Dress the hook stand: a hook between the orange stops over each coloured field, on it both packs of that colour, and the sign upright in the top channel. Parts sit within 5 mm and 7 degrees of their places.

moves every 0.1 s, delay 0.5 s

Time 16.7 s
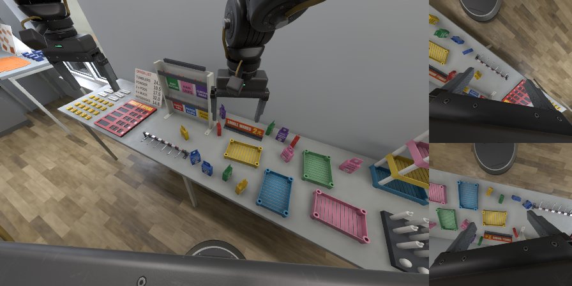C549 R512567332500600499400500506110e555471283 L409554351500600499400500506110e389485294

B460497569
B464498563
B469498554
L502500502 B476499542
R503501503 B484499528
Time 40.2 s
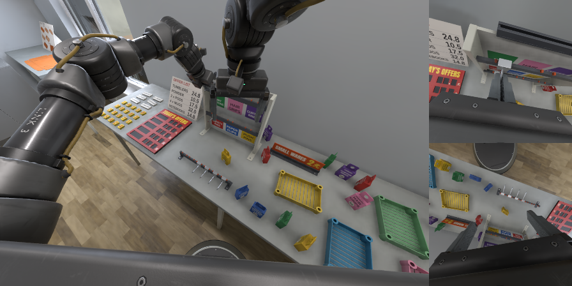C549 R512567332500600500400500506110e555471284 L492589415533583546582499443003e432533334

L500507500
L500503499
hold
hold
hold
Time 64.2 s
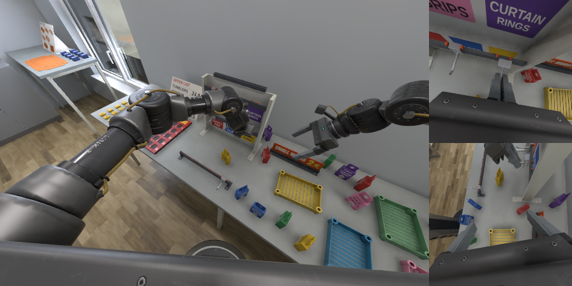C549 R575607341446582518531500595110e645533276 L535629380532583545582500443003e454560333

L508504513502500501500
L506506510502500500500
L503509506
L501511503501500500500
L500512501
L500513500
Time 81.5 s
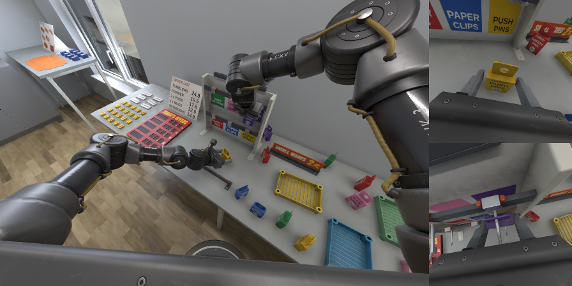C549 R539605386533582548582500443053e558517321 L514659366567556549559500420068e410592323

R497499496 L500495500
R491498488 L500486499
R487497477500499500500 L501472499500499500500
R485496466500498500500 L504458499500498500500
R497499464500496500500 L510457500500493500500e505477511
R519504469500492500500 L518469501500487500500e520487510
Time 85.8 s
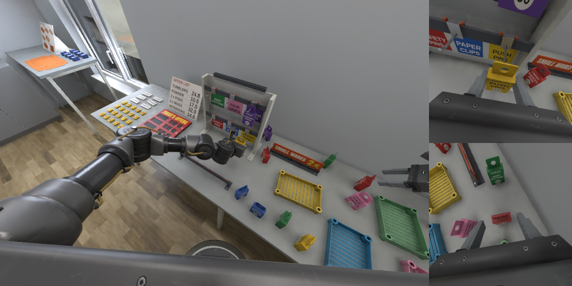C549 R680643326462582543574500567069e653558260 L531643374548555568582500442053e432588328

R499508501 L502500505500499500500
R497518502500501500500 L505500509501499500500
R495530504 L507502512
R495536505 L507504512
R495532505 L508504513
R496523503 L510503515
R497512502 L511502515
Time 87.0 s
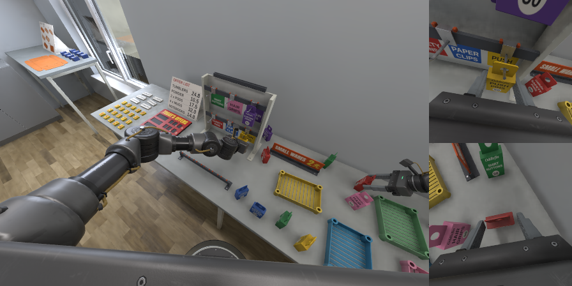C549 R678659328462582543575500566069e650569264 L536645382547555569582500443053e438588328

hold
hold
hold
R500500500500500500481 L500500500500500500513
hold
hold
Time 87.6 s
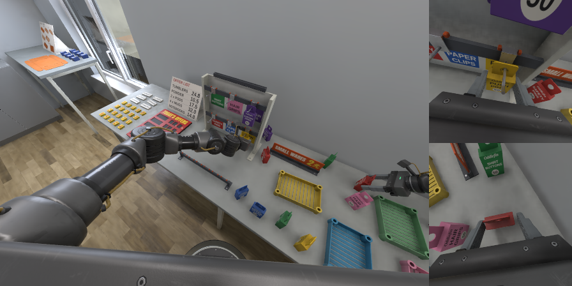C549 R678660328462582543575500566069e649571265 L539646386547555569582500443053e443588327

hold
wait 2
R500494500 L496499495
R500483500 L490497487
R497468500 L481495475
R491454500500499500500 L473493463499502501500
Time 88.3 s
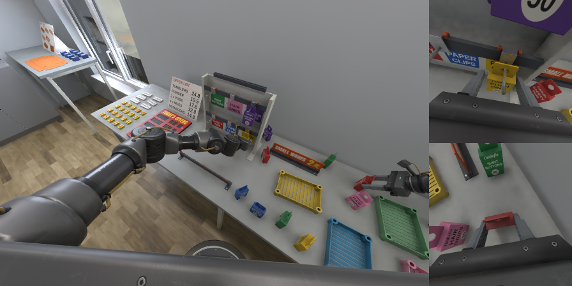C549 R678660328462582543575500566053e649571265 L539646386547555569582500443066e443588327

R477451501500498500500 L466491455497508503500
R460459503500496500500 L462488452494516505500
R445470505500494500500 L461487453492521507500
R436478507500492500500 L461488453491524509500
R432482507499492500500 L461487454492526510500e456464502
R431483508499492501500 L460487453492526511500e461461501
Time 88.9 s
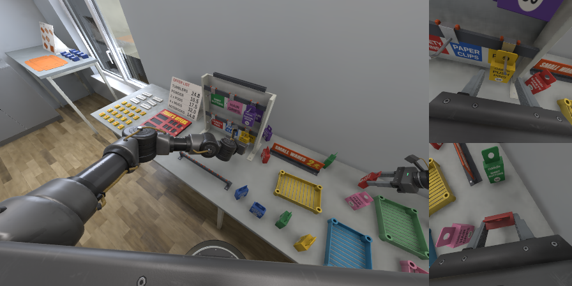C549 R676650329462582544575500566053e652561261 L532644377547556568582501443066e434588328

R431483507500492501500 L459487455493525511500e466461499
R430483507500492501500 L460488456494525511500e471465497
R430483507500493501500 L466490463495521510500
R431482508500493500500 L476493473497515508500
R431483508500492500500 L485496485498509505500
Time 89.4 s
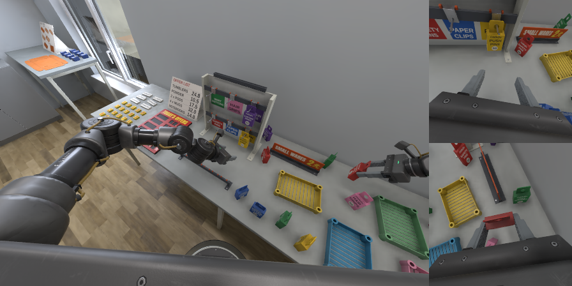C549 R651635331459582539568499573053e656551249 L514638354559568543558501418066e409578329

R431484507500492501500 L492498492499505503500
R431484507500492501500e490489533 L496499496499503502500
R431482507500493501500e489486536
R432482507500493500500e483486542
R431483507500492500500e480488545
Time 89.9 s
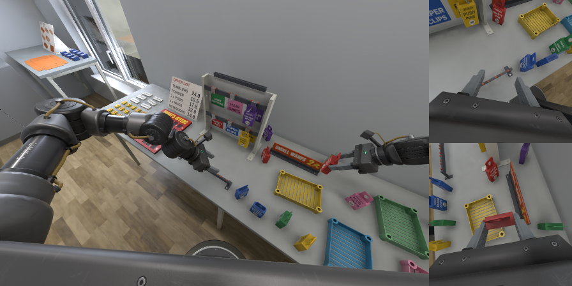C549 R617626335454582534559499581053e655549252 L497632335558580516525501403066e396562328

R432483507500492500500e477488546 L500500500
R431483507500492501500e471485548
R433483507500493501500
R435484506500493500500
R446486505500494500500
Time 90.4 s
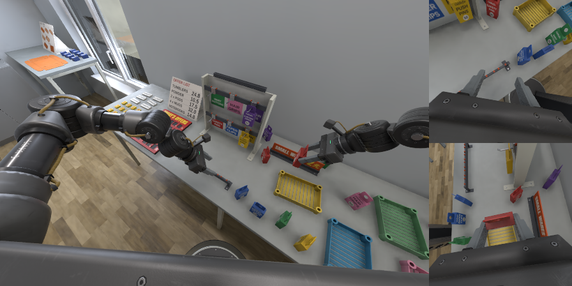C549 R583618338450582528548500588053e650544269 L495632333556582512520501402066e395561328

R461490503500496501500
R477494502500498501500
R489497501
R496498500
hold
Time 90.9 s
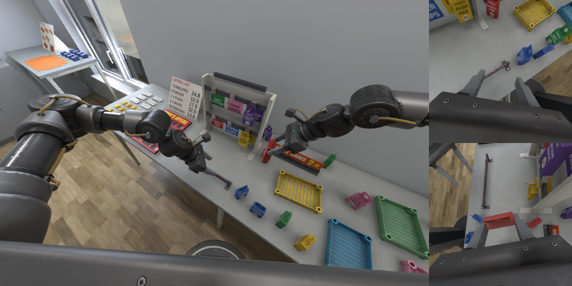C549 R549610342447582521536500593053e635537292 L495632333556582512520500402066e396560328

R499500500501499500500
hold
R500500500
B499500501
B493500510
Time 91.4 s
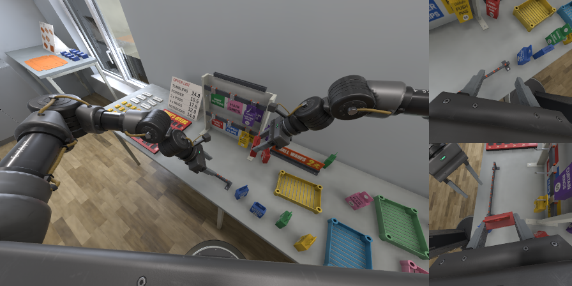C549 R537607343446582518532500595053e627535300 L495632333556582512520500402066e395560328

B482500527
L498499498 B470499546
R496497496 B462498560
B460497564
L498499498 B462498559
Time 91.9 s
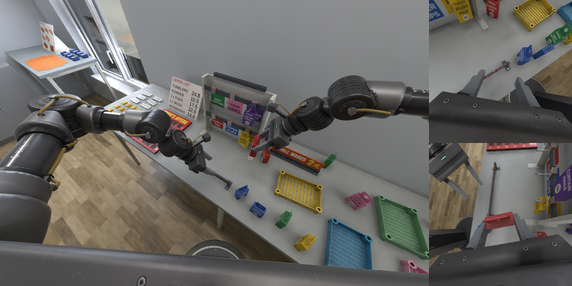C549 R537607343446582519531499595053e628535300 L495632333556582512520500402066e396560327

B469498547
L504501502 B479499531
B491499515
R502501502 L502501502 B499500513
B501500528
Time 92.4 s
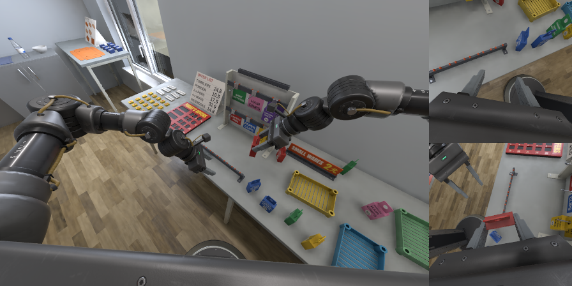C549 R537607343446582519531499595053e628535301 L495632333556582512520500402066e396560328

R499501501499500500500 L499501502 B500500546
R496499499 B500500552
B500500547
B500500532
L503500500 B502500512
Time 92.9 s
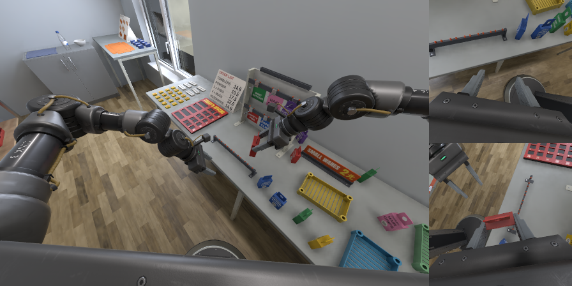C549 R537607343446582519532499595053e627535301 L495632333556582512520501402066e395560328

R505501500 L505500500500500500500 B511500496
R504500500 B526499485
B541499480
B552499478
B555499478
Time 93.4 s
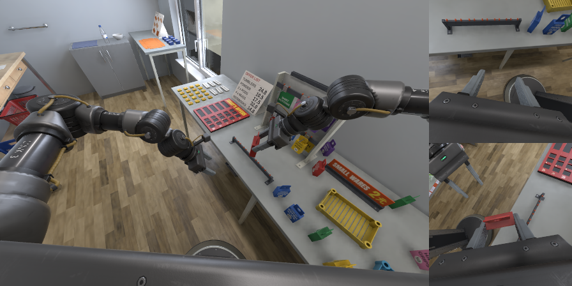C549 R537607343446582518532500595053e629535300 L495632333556582512520500402066e397560328

B551499477
B541499481
B527499487
B511499495
hold
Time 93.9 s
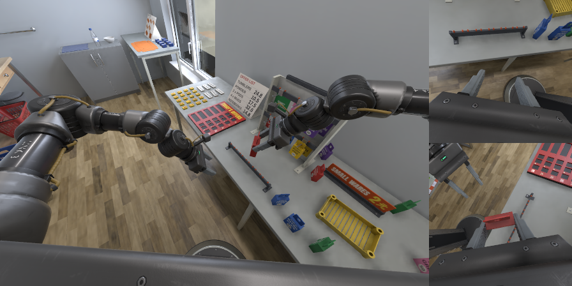C549 R537606343446582519532500595053e628535301 L495632333556582512520501402066e395561328

hold
hold
hold
hold
hold
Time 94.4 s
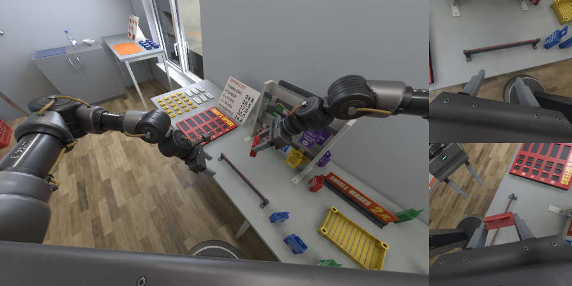C549 R537607343445582518532500595053e627535299 L495632333556582511520500402066e395560326

hold
R499499499500501500500
R501502503499504499500
R502505507497510498500
R503508513494518497500
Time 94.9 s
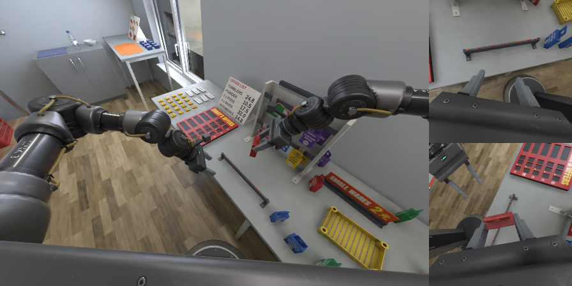C549 R537607343446582518532500595053e627535300 L495632333556582512520500402066e395560327

R503510518493526496500
R502511520493531495500
R502512520493533495500
R502513519494534495500e469492521
R502514519495536495500
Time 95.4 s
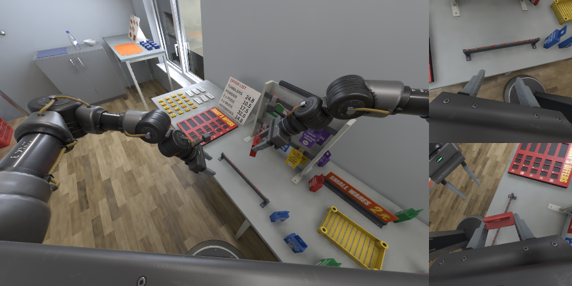C549 R537608344448583520537501593053e627535301 L495632333556582512520500402066e395561327

R502516517496536495500
R503519516496536495500
R505521517498537495500
R507521519499537496500
R507523522501536498500
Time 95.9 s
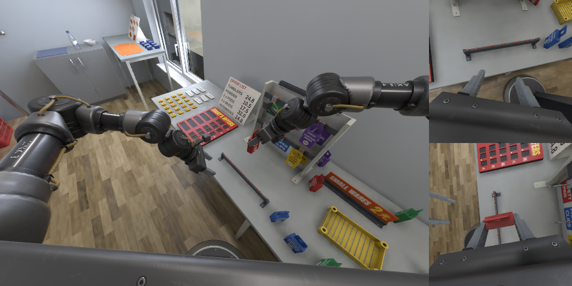C549 R539613353467589531578507563053e616534309 L495632333556582512520500402066e395561328

R506525526503534501500e467517514
R506529530504533502500
R508531534505532502500
R509532533506532499500
R511530531506533494500
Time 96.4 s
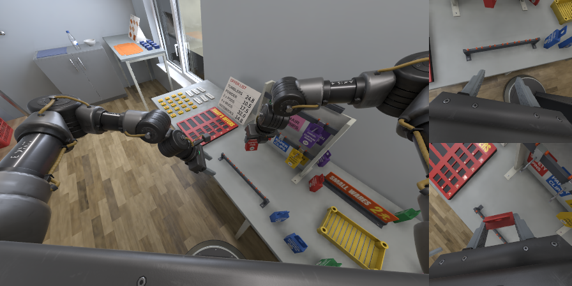C549 R541623362497593538600502505053e597535320 L495632333556582512520500402066e395561328

R510522525507532490500
R510513520507529489500
R512504515506519491500
R515500513504511494500
R514499509
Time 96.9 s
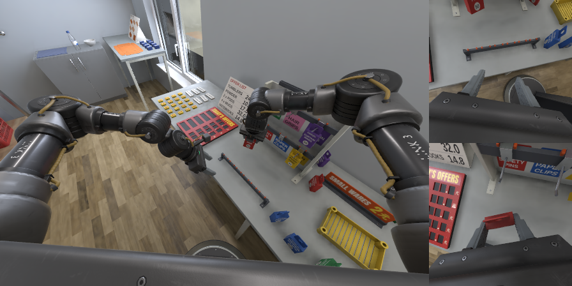C549 R544637377518590539587505451053e580547326 L495632333556582512520500402066e395561327

R509500505
R504500502500500500500
hold
hold
hold
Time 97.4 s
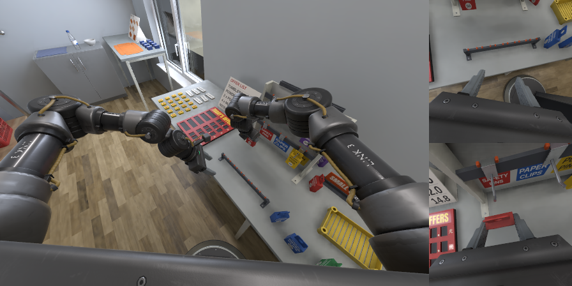C549 R551643387546582535560500420053e558558327 L495632333556582512520500402066e396561327

hold
hold
hold
R504500504
R509500507500501500500
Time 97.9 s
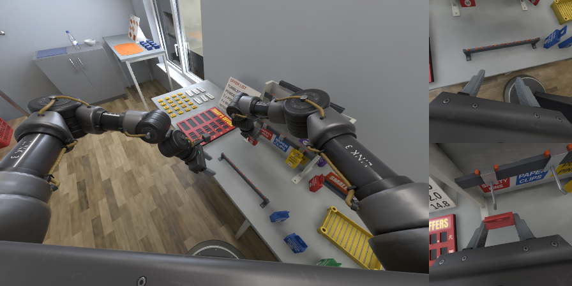C549 R553643388546582534560500420053e558558327 L495632333556582512520500402066e396561327

R513502509
R513503509
R514504510
R514503511
R515503511
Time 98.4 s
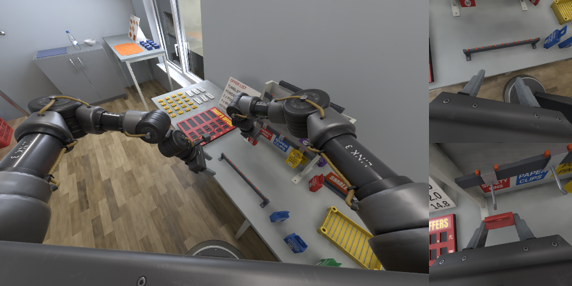C549 R553643389546582534560500420053e557558327 L495632333556582512520500402066e395561327

R516503511
R513503509
R508502506
hold
hold
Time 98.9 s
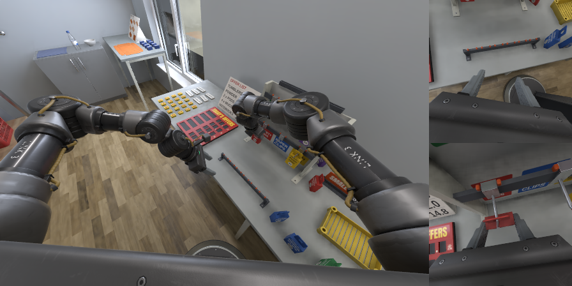C549 R559645394547582534559500419053e558560327 L495632333556582512520500402066e395561327

hold
R500500500500500500513
R501500500
hold
hold
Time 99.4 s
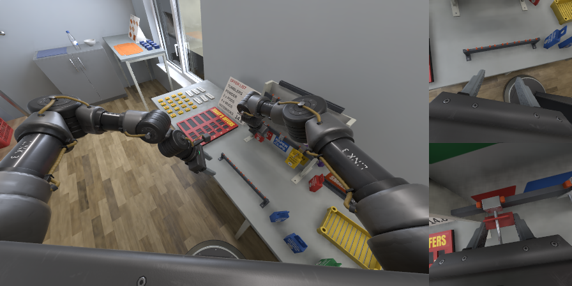C549 R565646397547582534559500419053e559562327 L495632333556582512520500402066e395561327

R496499497
R488498491
R481498485500499500500
R477499482499497501500
R481505480498492503500
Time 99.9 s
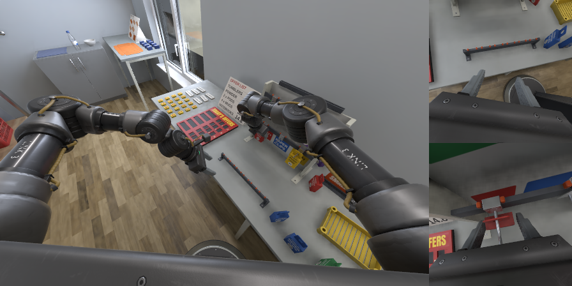C549 R565646397547582534559500419066e559562327 L495632333556582512520500402066e395561327

R489512479497485505500e535490500
R499517474497478507500e556489497
R505517465496472509500e571487492
R508512454495470509503
R510504445495471507500
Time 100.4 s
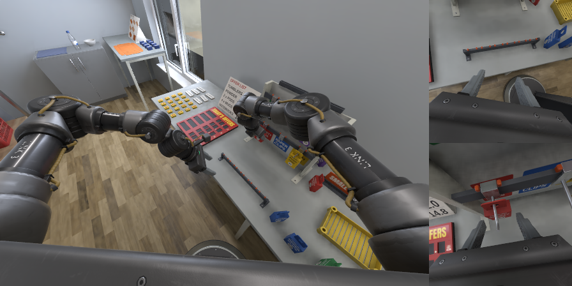C549 R558646393546582535560500420066e560560327 L495632333556582512520500402066e395561327

R513496443496473504500
R518493443495474500500
R523493446495474498500
R527496449495473497500e557499466
R530497453497472499500
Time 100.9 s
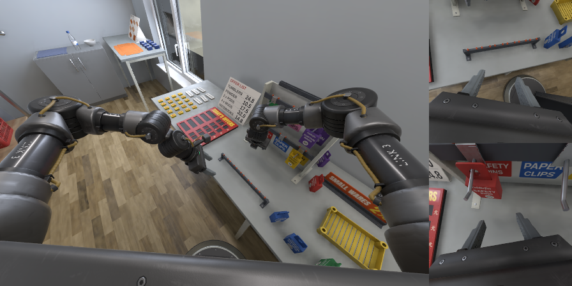C549 R557652378522588542585504448066e585555325 L495632333556582512520500402066e395561327

R532497457499470501500
R535493462501469502500
R537489467504470503500
R540484471505470504500e555506415 Le500499500
R543481474506471504500
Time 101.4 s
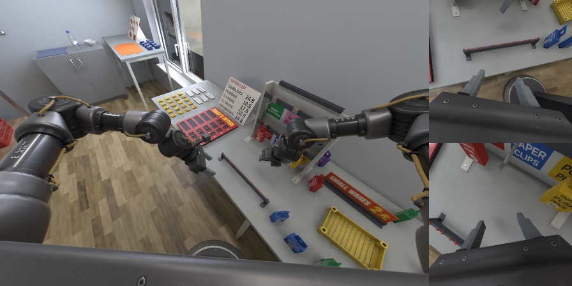C549 R566650351502591541600502490069e615550312 L495632333556582512520500402066e396561327

R545481478505471503500
R546484481505470503500
R547490486504470503500
R548495493504470503500
R548500500504471503500
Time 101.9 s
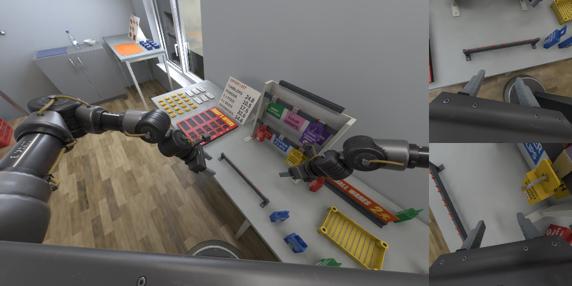C549 R583645333479590538591504540069e646552278 L495632333556582512520500402066e395560327

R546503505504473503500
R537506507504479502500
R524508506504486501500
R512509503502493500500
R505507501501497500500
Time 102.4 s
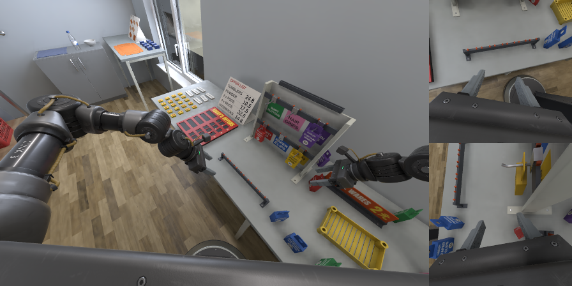C549 R606639324456585529561504579069e656552251 L495632333556582512520500402066e395560328

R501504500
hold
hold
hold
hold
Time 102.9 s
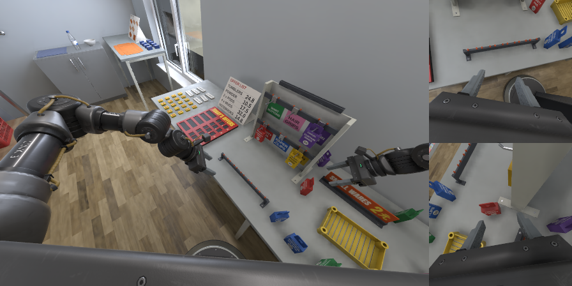C549 R622642326446582519533500594069e654552257 L495632333556582512520500402066e395560327

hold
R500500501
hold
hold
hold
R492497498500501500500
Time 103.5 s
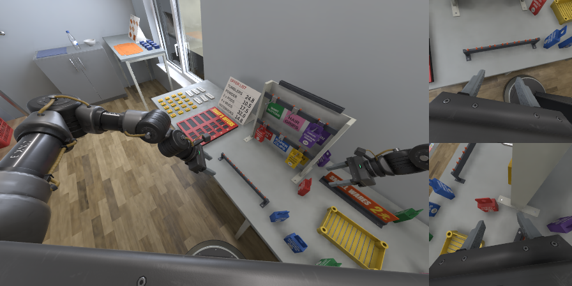C549 R623643327446582519532500595069e654553258 L495632333556582512520500402066e395560328

R483495494500503500500
R471493490500507500500
R464494487499508500500
R467498489499507500500
R478503492500505500500
R490506497
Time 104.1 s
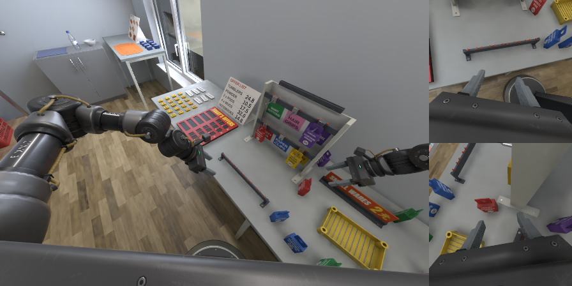C549 R622643327446582519533500595069e654553257 L495632333556582512520500402066e395560327

R497505499
hold
hold
hold
R498509500500501500500e500499506
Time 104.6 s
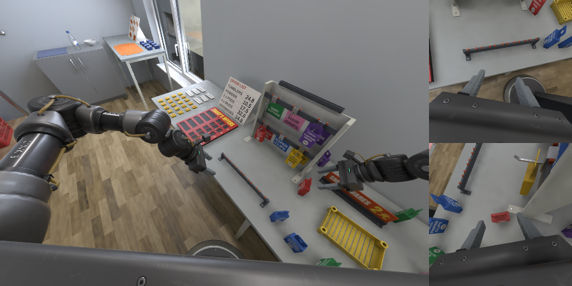C549 R608641322449582524543500590069e656554251 L495632333556582512520500402066e396560328

R496520501
R494531502500502500500
R493536503
R494533502
R495524502e496514510
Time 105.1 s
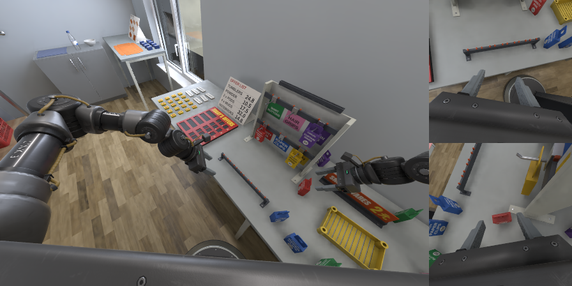C549 R607643322448582525543500590069e655554251 L495632333556582512520500402066e395560328

R497513501
R499507500500501500482
hold
hold
hold
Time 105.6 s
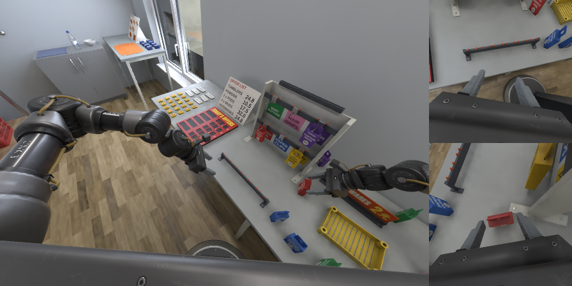C549 R604656323449582526545500589069e653558258 L495632333556582512520500402066e395560327

hold
hold
hold
hold
R499490500
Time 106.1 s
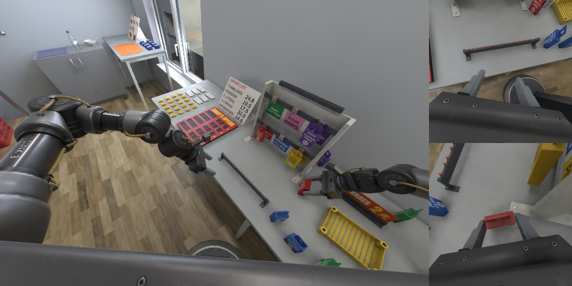C549 R604660323449582526546500589055e653561259 L495632333556582512520500402066e395560328

R499479500
R498470502500501500500
R494468503499504500500
R485475509499509500500
R476484514498515499500
R466495518497522500500
R461500519496527501500
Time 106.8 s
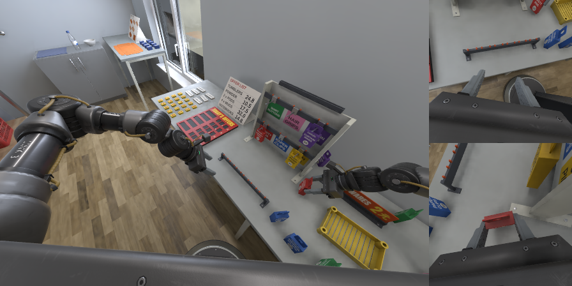C549 R603657323449582526546500589053e653559258 L495632333556582512520500402066e395560327

R457500518496529503500e488506534
R458495518496529503500e484501541
R459491520495529502500
R460489523493530501500
R461492529492530500500
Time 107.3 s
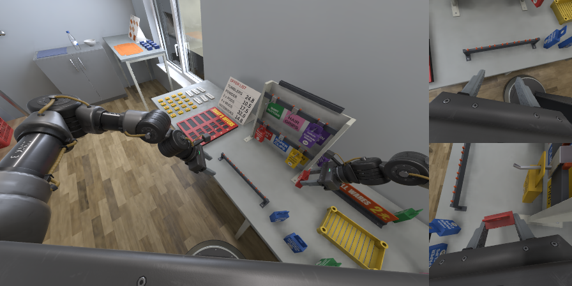C549 R595646328456583533562502578053e653557258 L495632333556582512520500402066e395560328

R464498534490530498500
R466500540491530497500
R468500544492531496500
R471497547495530497500
R475494551499530499500e434491541
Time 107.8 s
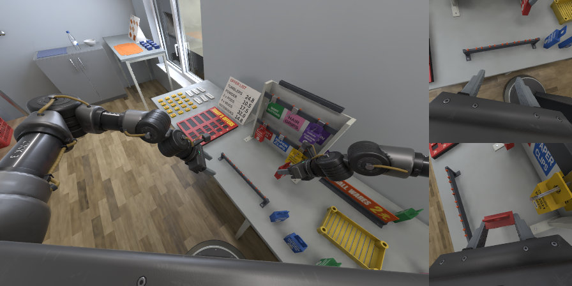C549 R575644338472585544592510539053e644557281 L495632333556582512520500402066e395560328

R482494554502530499500e439497531
R487498555503530498500e439502527
R490504548504531495500
R491507539504533491500
R492506525505532489500e417511513
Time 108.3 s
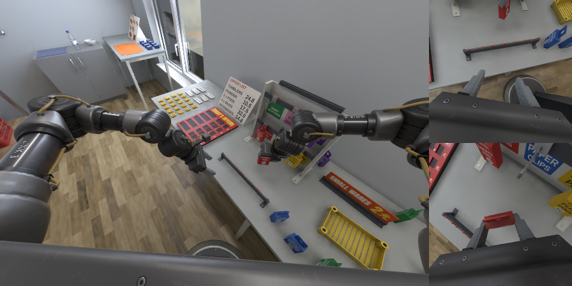C549 R558643357498592540599508488053e613552313 L495632333556582512520500402066e396560327

R494502516506528489500e423510506
R501497512506519491500
R509498509503511495500
R513499508502505498500
R509501505
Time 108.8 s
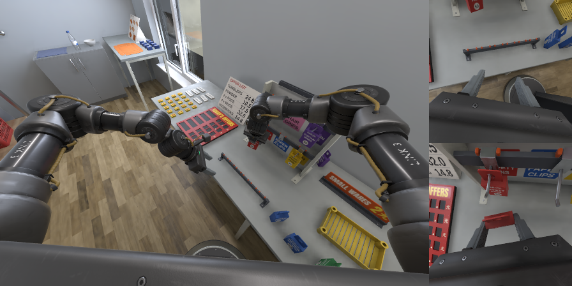C549 R551643382524589539580504440053e580554326 L495632333556582512520500402066e395560327

hold
R501499501500500499500
hold
hold
hold
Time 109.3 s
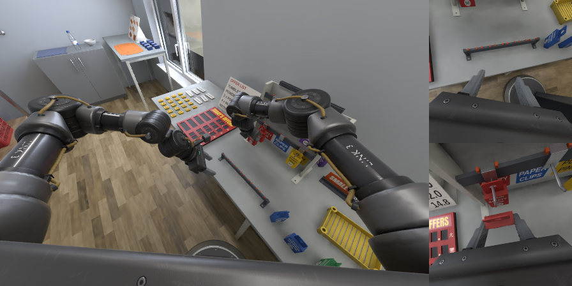C549 R552643388545582534559500419053e558558327 L495632333556582512520500402066e396561328

hold
R500500499
R502500501
R506501504
R510503506
